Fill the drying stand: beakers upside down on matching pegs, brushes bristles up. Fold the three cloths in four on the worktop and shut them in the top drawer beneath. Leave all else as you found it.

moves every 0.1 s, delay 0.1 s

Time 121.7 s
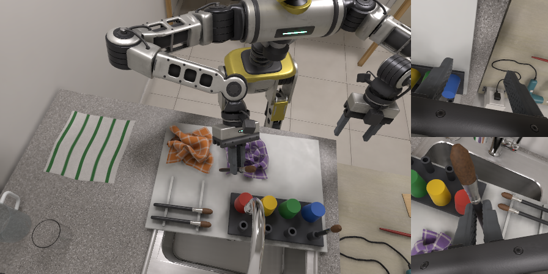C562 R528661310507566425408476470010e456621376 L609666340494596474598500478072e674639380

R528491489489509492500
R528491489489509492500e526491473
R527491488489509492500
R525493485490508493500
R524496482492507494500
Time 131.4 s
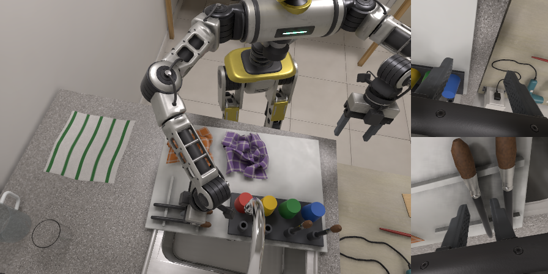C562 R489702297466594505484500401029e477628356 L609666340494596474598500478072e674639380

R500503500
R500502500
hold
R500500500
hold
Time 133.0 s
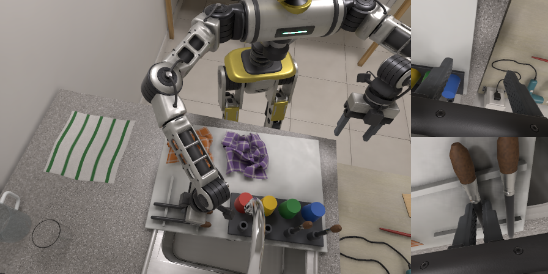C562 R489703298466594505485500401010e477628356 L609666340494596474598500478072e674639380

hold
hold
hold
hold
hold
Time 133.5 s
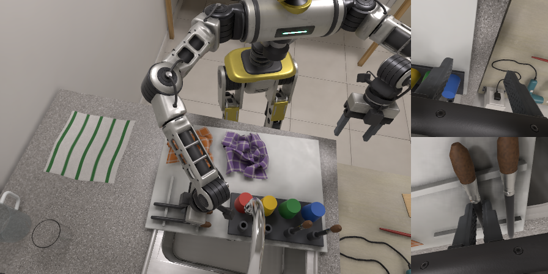C562 R489703298466594505485500401010e477628356 L609666340494596474598500478072e674639380

hold
R499498500
R498494501
R496489502
R495485503
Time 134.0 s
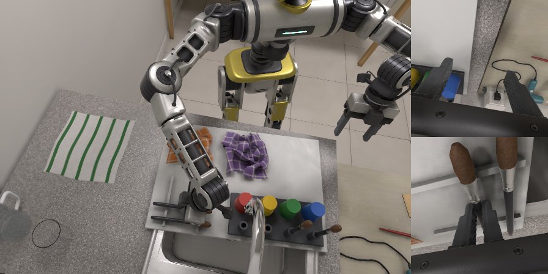C562 R488701298466594505485500401010e476627356 L609666340494596474598500478072e674639380

R494482504
R495480505499501499500
R498481506496504497500
R501483508494506496500
R505485510492508495500
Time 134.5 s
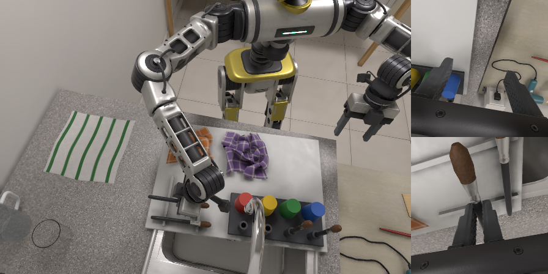C562 R486691301470595502480495402010e469623362 L609666340494596474598500478072e674639380

R507486512490509494500
R508487512489509493500
R509487512488510493500
R510487512488510493500
R509487512489510493500
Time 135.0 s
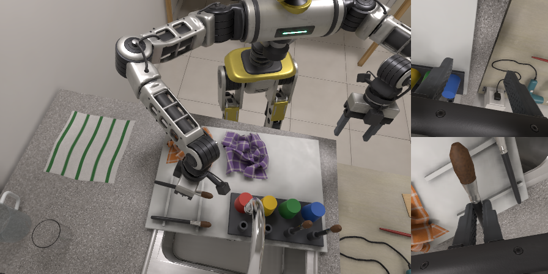C562 R490684308481597486461479410010e458621373 L609666340494597475598500478072e674639380

R509487512489510493500
R508487512489510493500
R508486512489510493500
R508486511489510493500
R509486511488510493500
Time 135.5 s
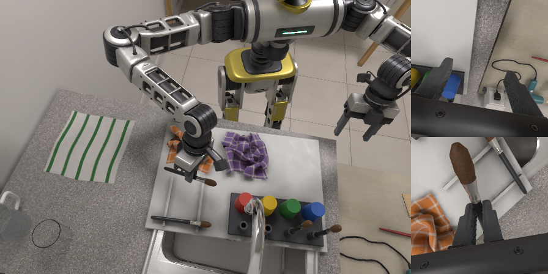C562 R495676314491594468442469425010e450624384 L609666340494597475598500478072e674639380

R509487511489509493500
R511487509489509493500
R513488505489510493500
R517490500488510493500
R522491496488510493500
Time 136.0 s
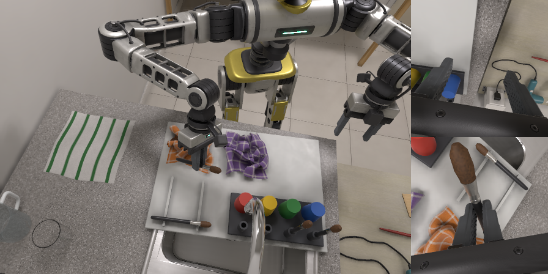C562 R501669318496587450425465445010e446626390 L609666340494596474598500478072e674639380

R525492493489510492500e506490490
R525492490489510493500e508490485
R525492490488510493500e510490483
R525493491488509493500
R525492491488509493500
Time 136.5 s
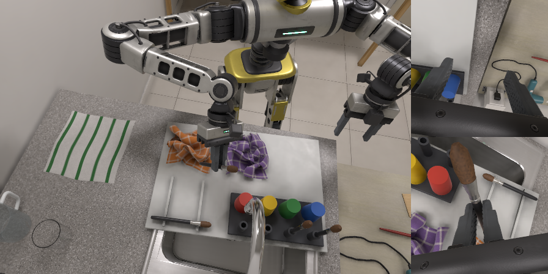C562 R515665314497575433411467467010e451621382 L609666340494596474598500478072e674639380

R525492491489510493500
R525492491489510493500
R525492491488510492500
R525492491488510492500
R525492491488510493500
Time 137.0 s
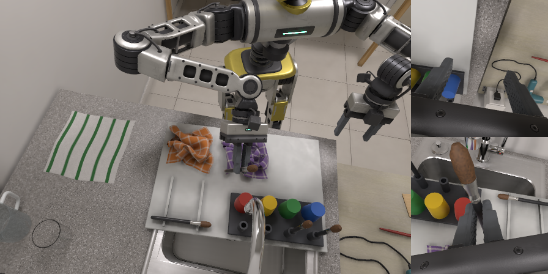C562 R529661310493560420403477490010e463617369 L609666340494596474598500478072e674639380

R524492490489510493500e529492474
R522493488489509493500
R519494484490508494500
R515497480492507495500
R511499474493506496500
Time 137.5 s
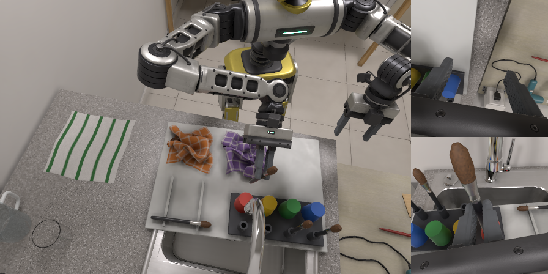C562 R540657303486546412401489510010e478616358 L609666340494596474598500478072e674639380

R508500470494505496500
R507501469494504497500e516504490
R506501469494504497500e518504490
R506503471495504497500
R505505475496503497500
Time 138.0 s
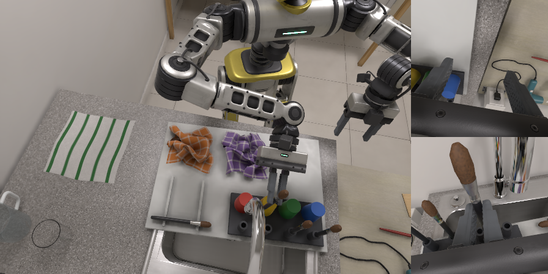C562 R545658287481538409402497520010e488619352 L609666340494596474598500478072e674639380

R504507481497502498500
R502509487
R502511491
R501511494
R501508496
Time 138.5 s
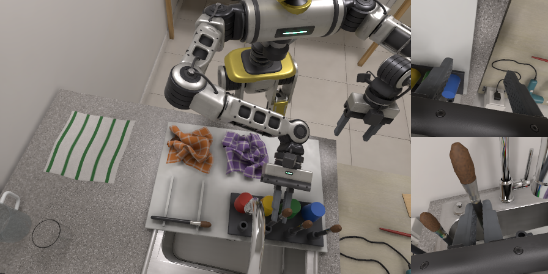C562 R547663279480536409402500522010e492624350 L609666340494596474598500478072e674639380

R501505498
hold
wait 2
R500501500
R500502500
R500504500
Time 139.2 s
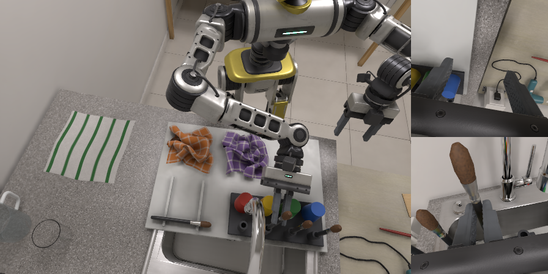C562 R547665279480536409402500521010e492625349 L609666340494596474598500478072e674639380

R500506500
R500507500
R499509500
R499510500
R500510500e502502499
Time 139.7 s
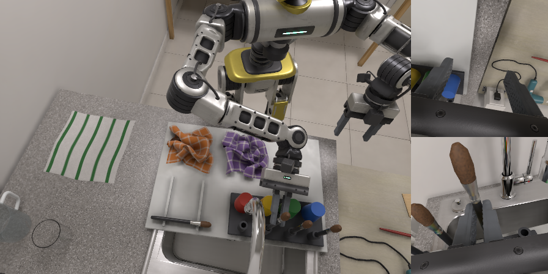C562 R547669279480536409402499521010e492627349 L609666340494596474598500478072e674639380

R500510500
R500510500
R500511500
R500511500
R500510500
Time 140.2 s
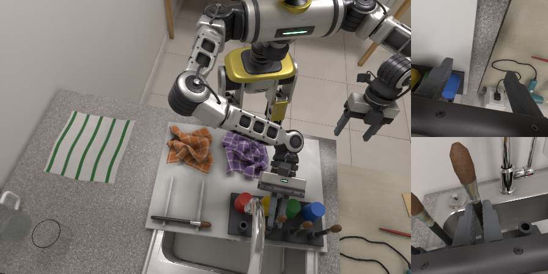C562 R547674279480536409402500522010e494629348 L609666340494596474598500478072e674639380

R500508500
R500506500
R500504500
hold
hold
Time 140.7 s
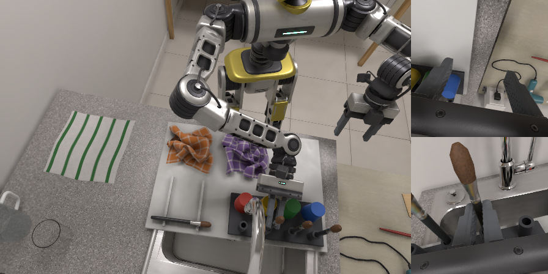C562 R547678279480536409402499521010e494631348 L609666340494596474598500478072e674639380

hold
hold
hold
hold
hold
